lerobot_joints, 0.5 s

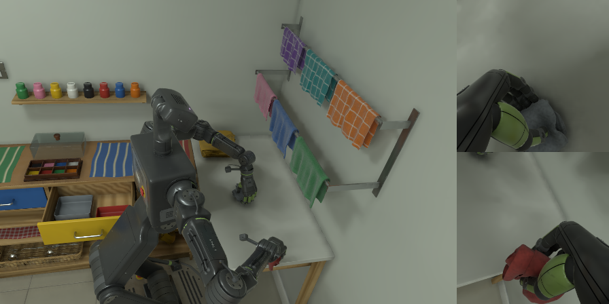R joints 84 96 -111 127 71 -26 2, 355 -325 246, 8 4 -100, 84 54 9, 14, tips 14 26 125, 22 54 126, 4 56 126, -13 49 122, -28 50 109. L joints 67 27 -84 92 77 -72 -27, 437 64 191, -1 37 -93, 0 93 37, 39, tips 15 -20 124, 21 -73 125, 4 -74 125, -12 -74 122, -27 -76 109. Torso joints 427. Base. Camera -252 -944 1383, 40 69 -60, 90 -44 10
{"right_j1.pos": 84.1, "right_j2.pos": 95.8, "right_j3.pos": -111.4, "right_j4.pos": 126.7, "right_j5.pos": 71.2, "right_j6.pos": -26.0, "right_j7.pos": 2.5, "right_grip.pos": 15, "right_thumb_x.pos": 13.5, "right_thumb_y.pos": 25.7, "right_thumb_z.pos": 124.6, "right_index_x.pos": 21.5, "right_index_y.pos": 53.9, "right_index_z.pos": 126.1, "right_middle_x.pos": 3.7, "right_middle_y.pos": 55.7, "right_middle_z.pos": 125.6, "right_ring_x.pos": -12.9, "right_ring_y.pos": 48.9, "right_ring_z.pos": 122.3, "right_little_x.pos": -27.8, "right_little_y.pos": 49.6, "right_little_z.pos": 109.2, "left_j1.pos": 66.9, "left_j2.pos": 27.3, "left_j3.pos": -84.2, "left_j4.pos": 91.8, "left_j5.pos": 76.6, "left_j6.pos": -71.7, "left_j7.pos": -26.7, "left_grip.pos": 40, "left_thumb_x.pos": 15.4, "left_thumb_y.pos": -19.7, "left_thumb_z.pos": 124.3, "left_index_x.pos": 20.9, "left_index_y.pos": -73.1, "left_index_z.pos": 125.0, "left_middle_x.pos": 4.0, "left_middle_y.pos": -73.9, "left_middle_z.pos": 125.2, "left_ring_x.pos": -12.4, "left_ring_y.pos": -74.1, "left_ring_z.pos": 121.8, "left_little_x.pos": -27.5, "left_little_y.pos": -76.0, "left_little_z.pos": 109.5, "t1.pos": 426.6, "forward.pos": 0.0, "left.pos": 0.0, "turn_left.pos": 0.0}

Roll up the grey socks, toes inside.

{"right_j1.pos": 84.1, "right_j2.pos": 95.9, "right_j3.pos": -111.4, "right_j4.pos": 126.8, "right_j5.pos": 71.2, "right_j6.pos": -26.0, "right_j7.pos": 2.5, "right_grip.pos": 0, "right_thumb_x.pos": 14.9, "right_thumb_y.pos": 29.7, "right_thumb_z.pos": 123.7, "right_index_x.pos": 21.1, "right_index_y.pos": 52.0, "right_index_z.pos": 125.5, "right_middle_x.pos": 3.8, "right_middle_y.pos": 54.2, "right_middle_z.pos": 124.9, "right_ring_x.pos": -12.4, "right_ring_y.pos": 48.5, "right_ring_z.pos": 121.2, "right_little_x.pos": -27.6, "right_little_y.pos": 50.5, "right_little_z.pos": 109.2, "left_j1.pos": 66.7, "left_j2.pos": 27.2, "left_j3.pos": -84.4, "left_j4.pos": 91.7, "left_j5.pos": 76.2, "left_j6.pos": -71.6, "left_j7.pos": -26.7, "left_grip.pos": 23, "left_thumb_x.pos": 15.0, "left_thumb_y.pos": -28.2, "left_thumb_z.pos": 124.4, "left_index_x.pos": 20.8, "left_index_y.pos": -65.8, "left_index_z.pos": 125.1, "left_middle_x.pos": 4.0, "left_middle_y.pos": -63.7, "left_middle_z.pos": 125.3, "left_ring_x.pos": -12.4, "left_ring_y.pos": -62.3, "left_ring_z.pos": 121.9, "left_little_x.pos": -27.5, "left_little_y.pos": -66.7, "left_little_z.pos": 109.5, "t1.pos": 426.6, "forward.pos": -0.1, "left.pos": -0.1, "turn_left.pos": 0.0}
